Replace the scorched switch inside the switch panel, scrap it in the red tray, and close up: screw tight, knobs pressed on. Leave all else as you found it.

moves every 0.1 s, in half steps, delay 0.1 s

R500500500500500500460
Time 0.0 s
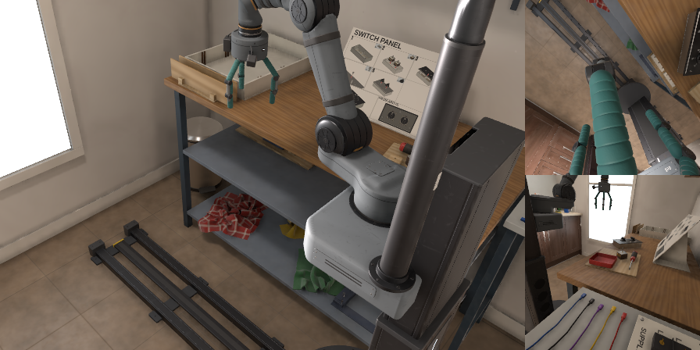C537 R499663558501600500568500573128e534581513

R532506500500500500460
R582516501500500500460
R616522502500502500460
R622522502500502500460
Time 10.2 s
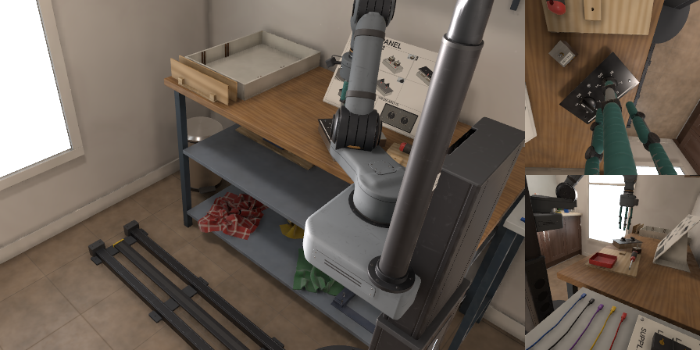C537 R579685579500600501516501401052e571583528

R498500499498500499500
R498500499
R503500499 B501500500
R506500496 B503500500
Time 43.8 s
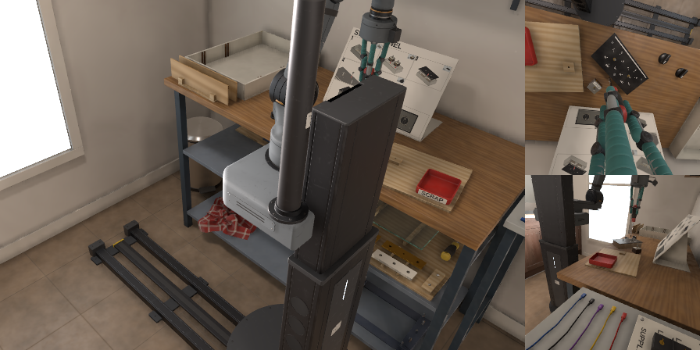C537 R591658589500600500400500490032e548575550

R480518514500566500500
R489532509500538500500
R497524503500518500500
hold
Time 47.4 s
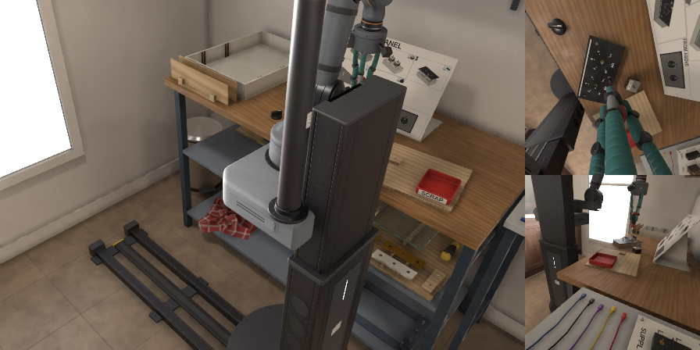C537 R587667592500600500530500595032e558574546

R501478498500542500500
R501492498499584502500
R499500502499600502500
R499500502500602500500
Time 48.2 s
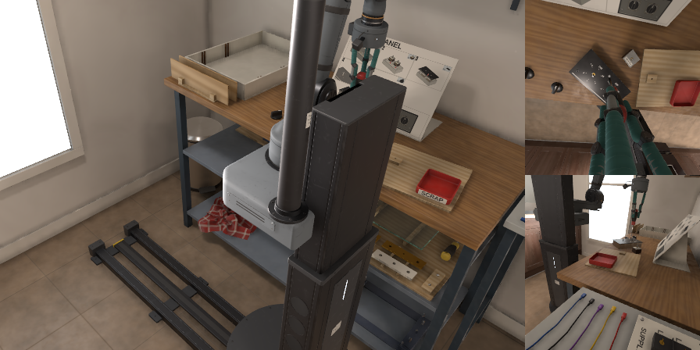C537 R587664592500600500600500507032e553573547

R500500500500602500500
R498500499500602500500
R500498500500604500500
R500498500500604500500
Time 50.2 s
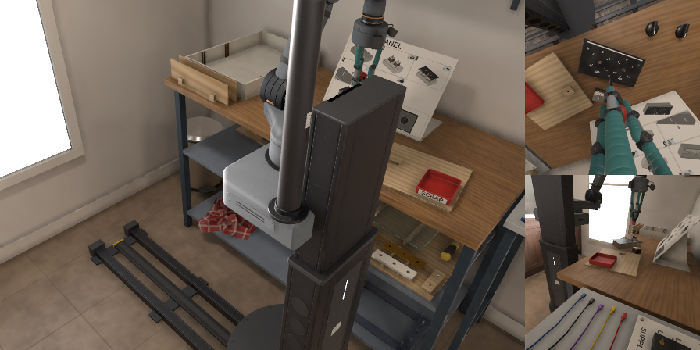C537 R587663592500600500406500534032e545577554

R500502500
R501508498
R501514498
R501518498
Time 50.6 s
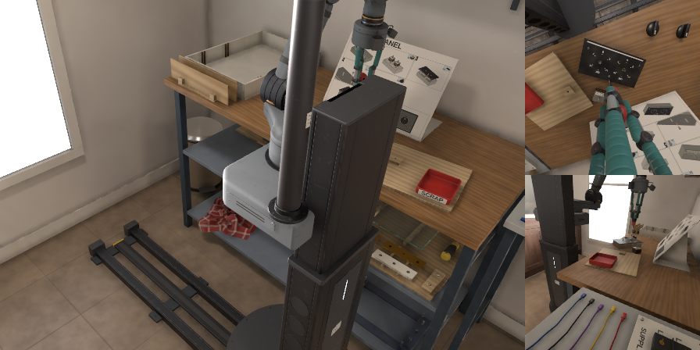C537 R587665592500600500406500534032e545577554

R500520500500494500500
R500512500500456500500
R500502500501416498500
R500502500503400499500
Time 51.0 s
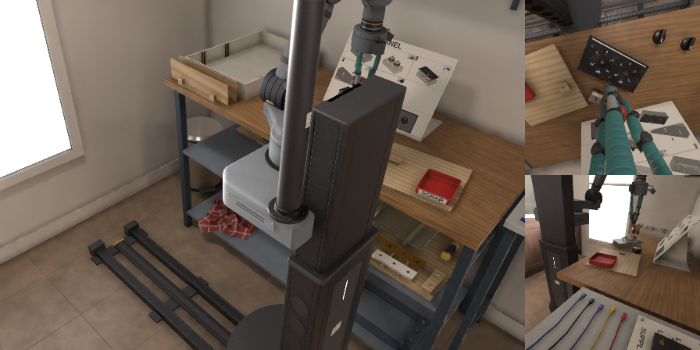C537 R587668592500600499401500511032e546578554

R502502501500396500500
R501500503500396500500
R500500500500396500500
R498500499500396500500
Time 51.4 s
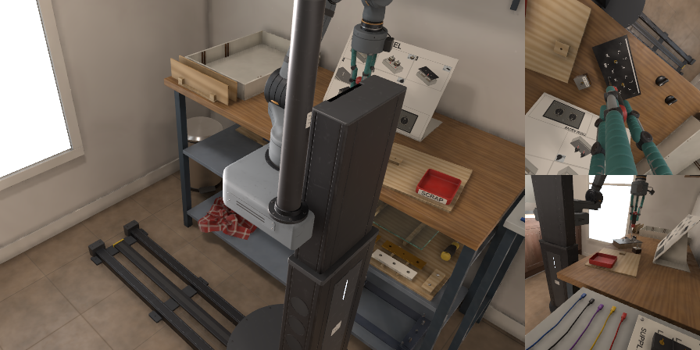C537 R587668592500600500422500437032e547577554

R500500500500398500500e511492491
R500500500500398500500
R502500501499396502500
R500500500500396500500
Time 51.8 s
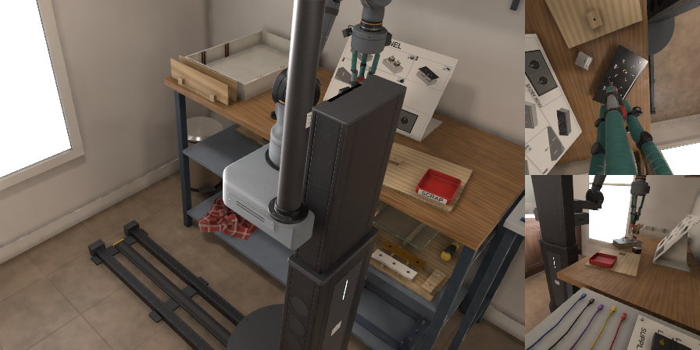C537 R587668592500600500501500400032e549575552

R498500499500398500500
R500500500500396500500
R500500500500396500500
R500500500498398499500
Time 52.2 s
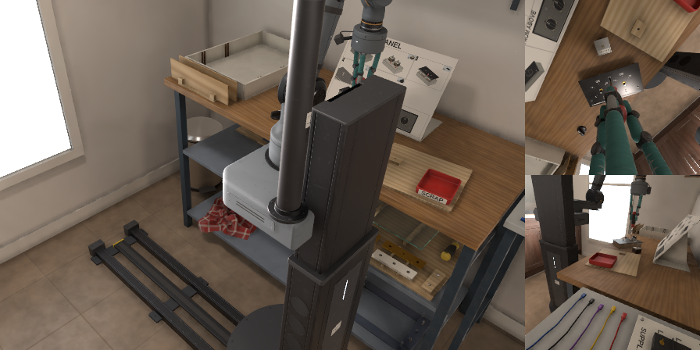C537 R587668592500600500565500424032e550575551

R500500500498396499500
R500502500500396500500
R500500500500396500500
R500500500498396499500
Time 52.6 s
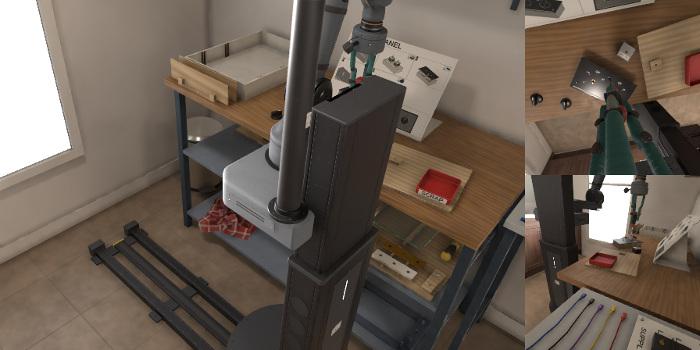C537 R587668592500600500600500504032e553574549

R500500500498396499500
R500500500500398500500
R501500498500396500500
R500500500500396500500
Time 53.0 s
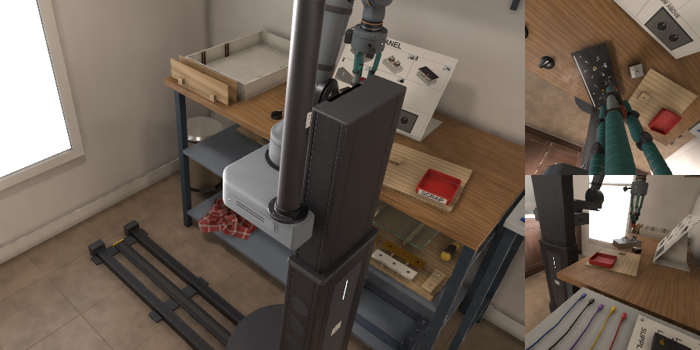C537 R587668592500600500567500574032e556574547

R500498500501404498500
R500484500501442498500
R502470501500488500500
R499476502500542500500
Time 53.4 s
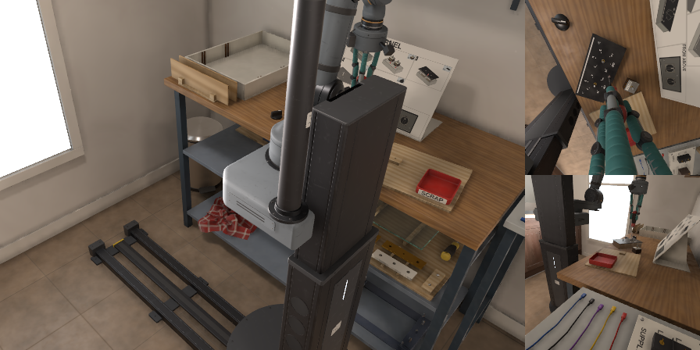C537 R587666592500600500528500596032e557573546

R500492500500584500500
R500500500500600500500
R500500500500604500500
R500500500500604500500
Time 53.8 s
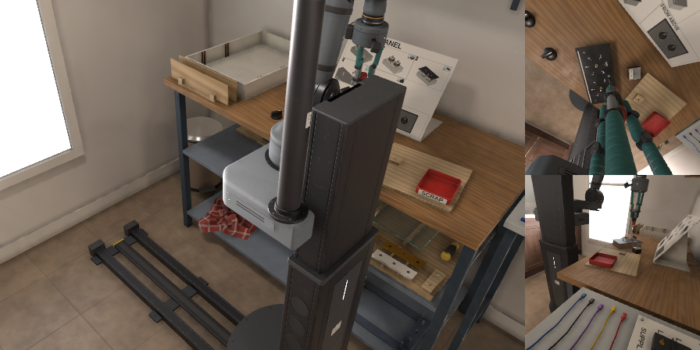C537 R587664592500600500579500562032e555573546

R500500500500602500500
R500500500500602500500
R500500500500602500500
R500500500500604500500
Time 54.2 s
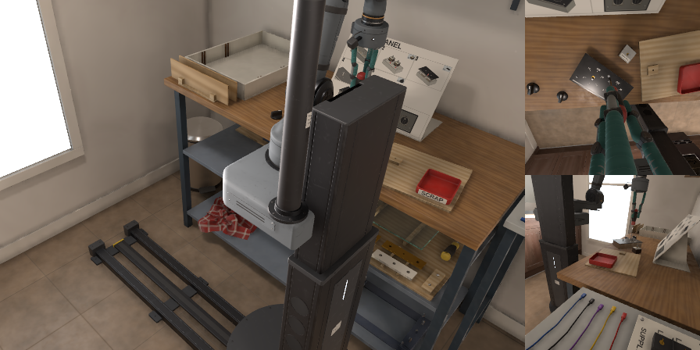C537 R587664592500600500599500487032e552574548

R500500500500604500500
R500498500500602500500
R500500500500602500500
R500500500500604500500
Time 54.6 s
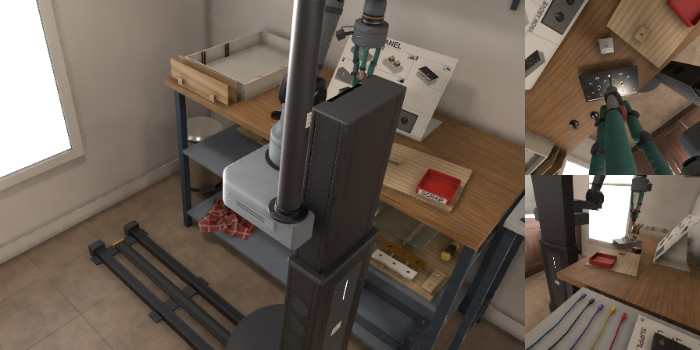C537 R587664592500600500560500420032e550574550

R500500500501604498500
R500500500501604498500
R500498500502604501500
R501498498502602501500
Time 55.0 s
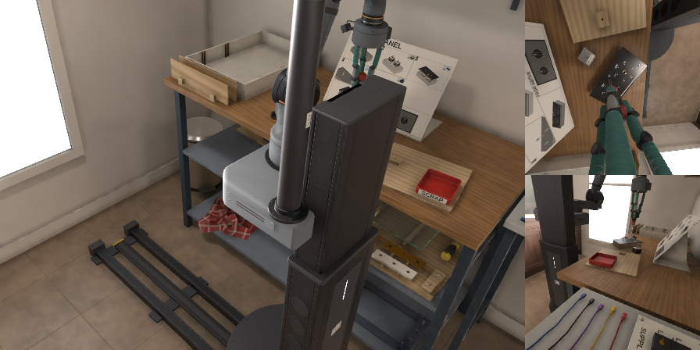C537 R587664592500600500475500403032e547575552

R501500498500602500500
R500500500500604500500
R497500501500604500500
R500500500500604500500
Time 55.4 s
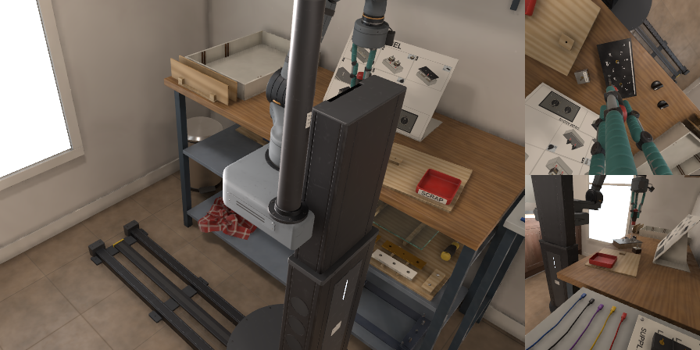C537 R587664592500600500413500451032e546576553

R500498500500604500500
R500500500500604500500
R500500500500596500500
R500500500500560500500
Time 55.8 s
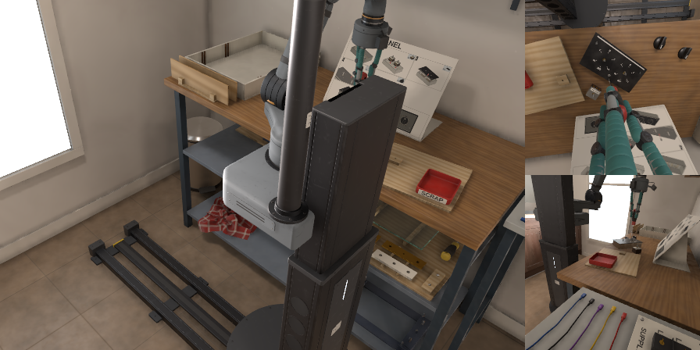C537 R587664592500600500402500518032e545577553

hold
hold
R500500500500500500500
hold
R498500499
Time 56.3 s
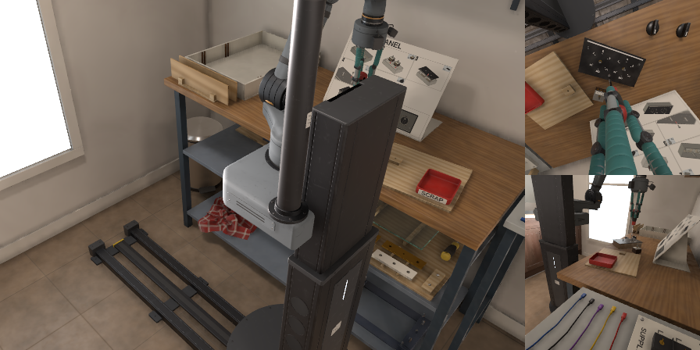C537 R587664592501600500406501534032e545577554

R498504499
R496512499
R496518499
R500518500500494500500
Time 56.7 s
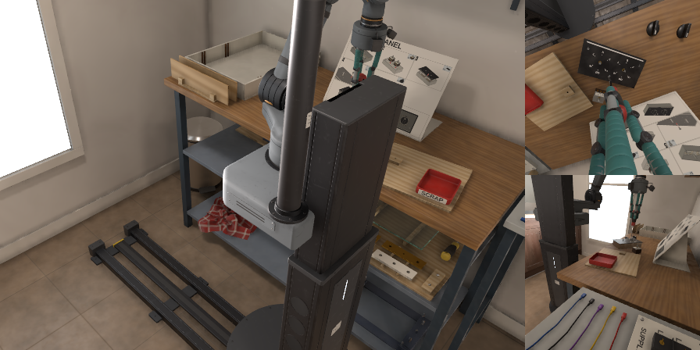C537 R586666592500600500406500534032e544578554

R500512500500456500500
R500504500500416500500
R500500500500400500500
R500500500500398500500
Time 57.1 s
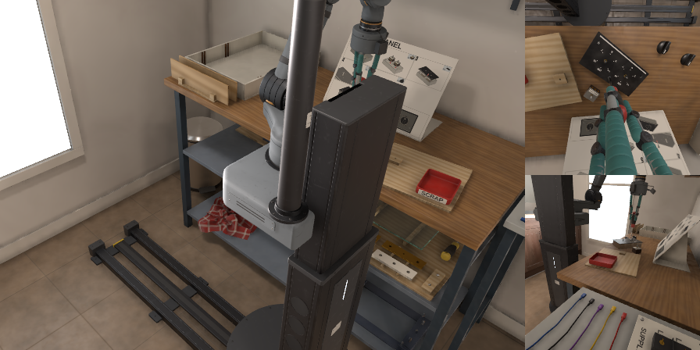C537 R587668592501600500400501492032e545577554

R500500500499396502500
R498500499499396502500
R498500499500398500500
R498500499500396500500
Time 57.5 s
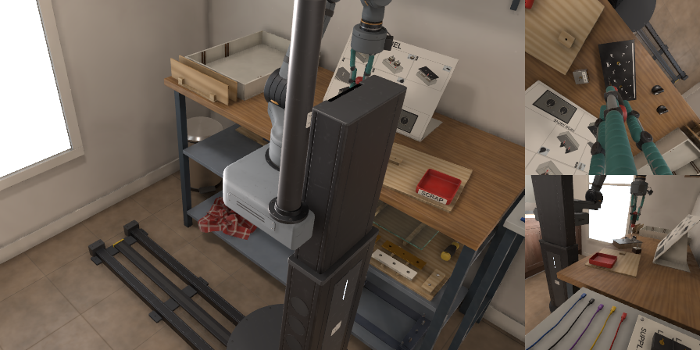C537 R587668592501600500436501423031e546577553

R498500499499396502500e515494493
R500500500499396502500
R500500500499398502500
R498500499499398502500
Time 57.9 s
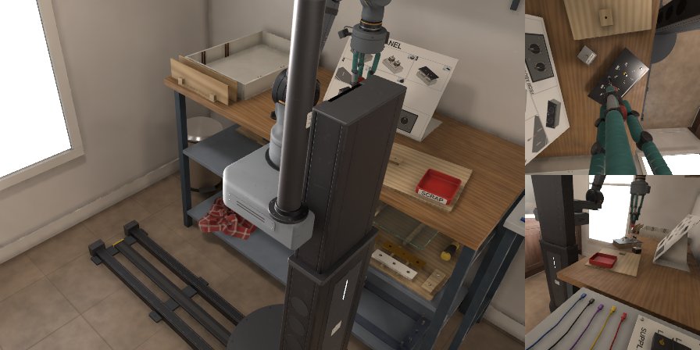C537 R587668592500600501511501401032e548575552

R498500499497396501500
R500500500497396501500
R500502500499396502500
R501502498500396500500
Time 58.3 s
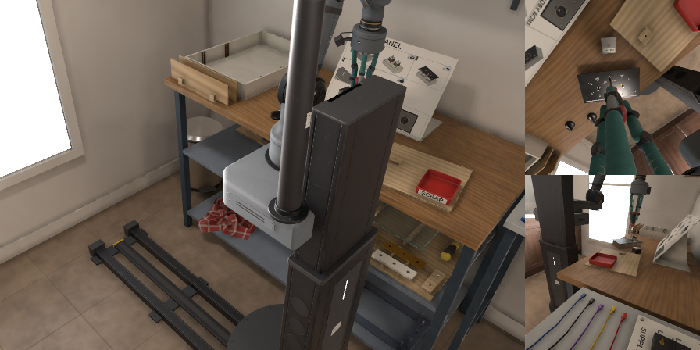C537 R587668592500600500584500447031e550574550

R498500499500396500500
R498500499498396499500
R500500500498396499500
R500500500499398502500
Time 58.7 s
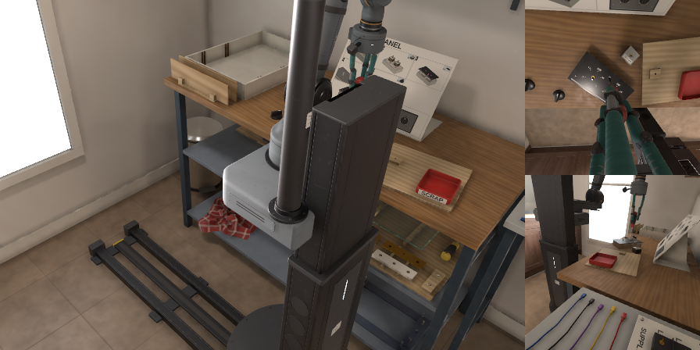C537 R586668592500600500599500514032e552574549

R500500500499398502500
R500500500500396500500
R498500499500396500500
R498498499500404500500
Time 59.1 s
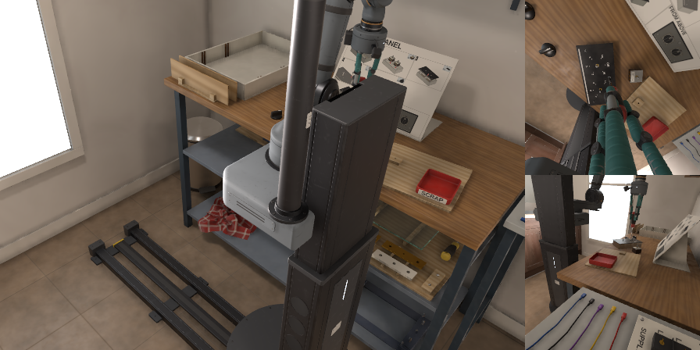C537 R587668592500600500559500580032e555574547

R500484500500442500500
R500470500500488500500
R500476500500540500500
R500492500500584500500
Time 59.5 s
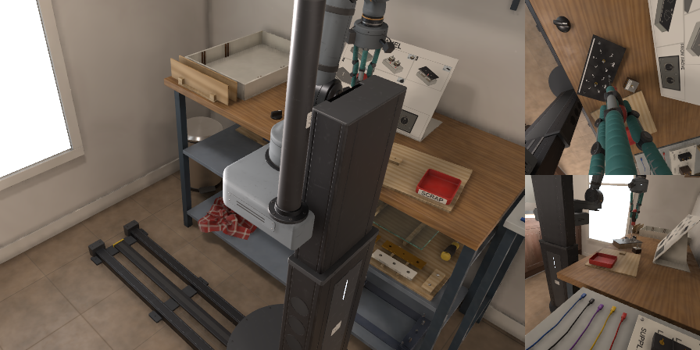C537 R586663592500600500540500592032e555573545

R501500503500602500500
R499500502500602500500
R500500500500602500500
R501500498500602500500
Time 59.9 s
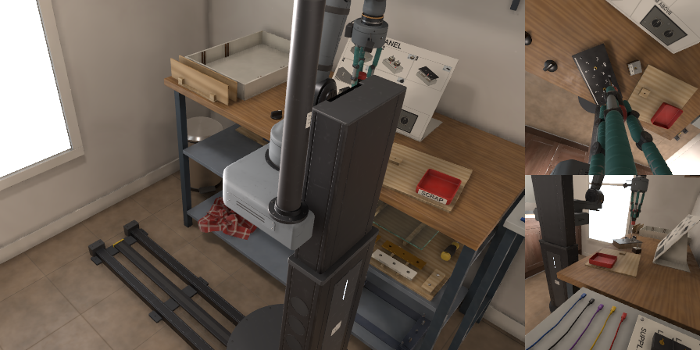C537 R586663592500600500589500545031e553573547

R500500500500602500500
R500500500500604500500
R500500500500604500500
R500498500500604500500
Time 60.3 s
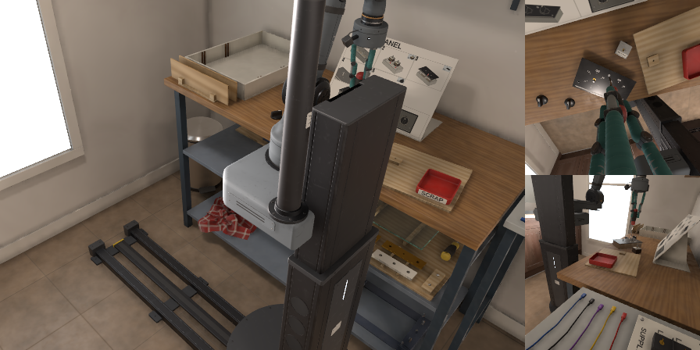C537 R587664592500600500595500468031e550574549

R500498500500604500500
R501500498500604500500
R501500498500602500500
R500500500500602500500
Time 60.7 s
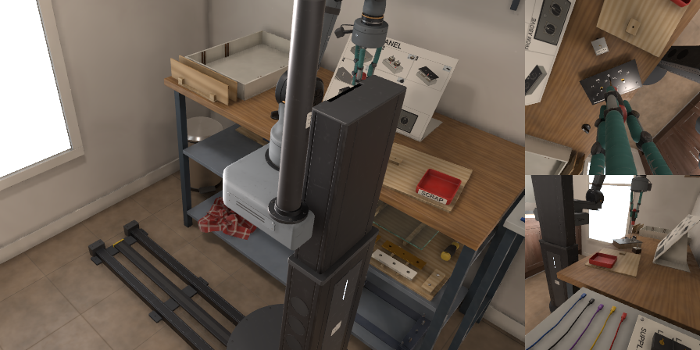C537 R587663592500600500543500410031e548575550

R500500500500604500500
R500500500500604500500
R500500500500604500500
R500498500501604498500
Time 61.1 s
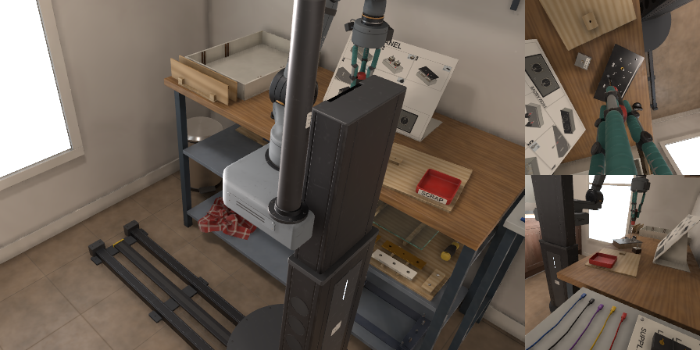C537 R587663592499600500465500406031e547575552

R500500500501604498500
R500500500500602500500
R500498500500602500500
R500500500500604500500
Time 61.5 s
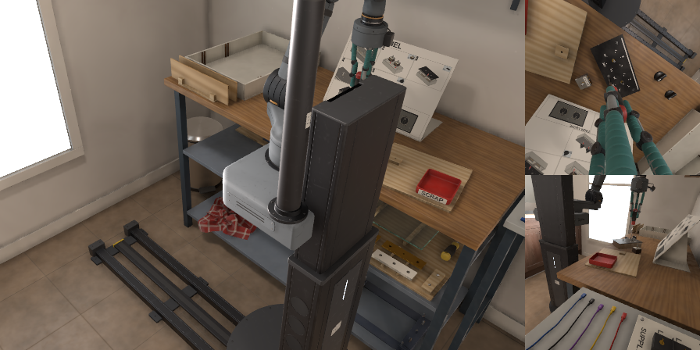C537 R587663592500600500409500459031e545576553

R500500500500604500500
R498500499500596500500
R500500500500560500500
hold
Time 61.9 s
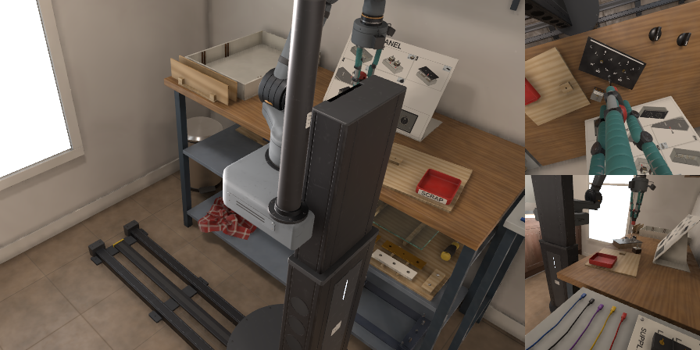C537 R586663592500600500405500531031e544577553

hold
R500498500500500500500
hold
R500500500
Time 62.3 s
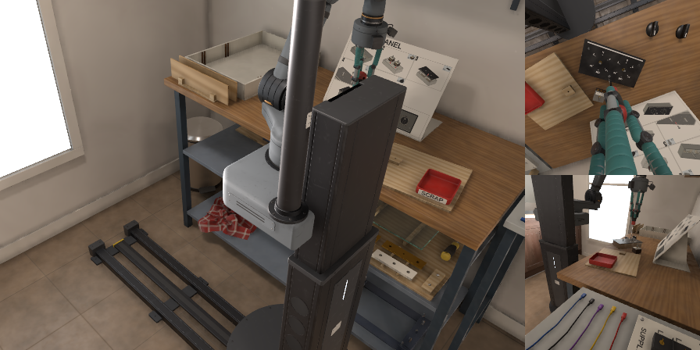C537 R586663592500600500406500534031e544578554

R502506501
R504512501
R504518501
R502520501502494501500
